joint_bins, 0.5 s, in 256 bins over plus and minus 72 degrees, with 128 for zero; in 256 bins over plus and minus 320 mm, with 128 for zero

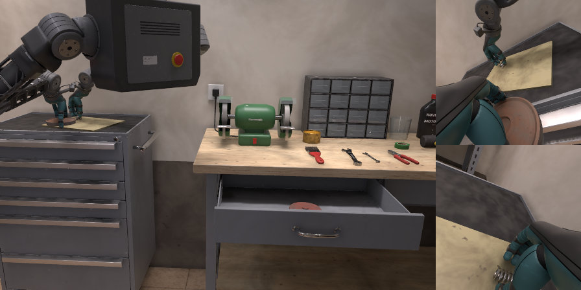R joints 64 9 -60 41 40 -51 26, 766 -109 253, 1 1 -100, 99 11 1, 38, tips 15 20 124, 21 73 125, 4 74 125, -12 73 122. L joints 34 43 -54 119 33 -63 33, 490 78 284, 7 -9 -99, -86 50 -11, 96, tips 16 17 120, 22 -105 124, 4 -105 126, -12 -101 122. Torso joints 490. Base. Camera -1025 714 600, 67 -69 -26, -72 -70 1

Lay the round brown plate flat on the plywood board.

120 160 133 182 126 104 144 103 128 128 128 128 128 128 128 128 128 128 128 128 144 100 122 99 131 122 119 245 128 128 128 128 128 128 128 128 128 128 128 128 128 128 128 128
